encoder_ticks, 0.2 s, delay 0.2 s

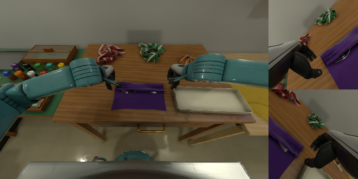R joints 90 54 -89 132 -137 81 -99, 477 -184 910, 3 1 -100, 100 2 3, 39, tips 15 20 124, 21 74 125, 4 74 125. L joints 68 36 -67 130 30 -100 74, 473 114 907, 7 0 -100, -100 3 -7, 39, tips 15 -20 124, 21 -73 125, 4 -74 125. Torso joints 249. Base. Head 0 55. Camera 164 0 1292, 57 0 -82, 0 -100 0
3070,2663,1040,3550,484,2968,918,39,15,20,124,21,74,125,4,74,125,2822,2457,1284,3526,2391,911,2887,39,15,-20,124,21,-73,125,4,-74,125,249,0,0,2048,2049,2673

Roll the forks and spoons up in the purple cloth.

3094,2693,1057,3558,539,2940,854,39,15,19,124,21,74,125,4,74,125,2815,2522,1300,3556,2465,1027,2762,40,15,-19,124,21,-74,125,4,-75,125,249,0,0,2048,2049,2673
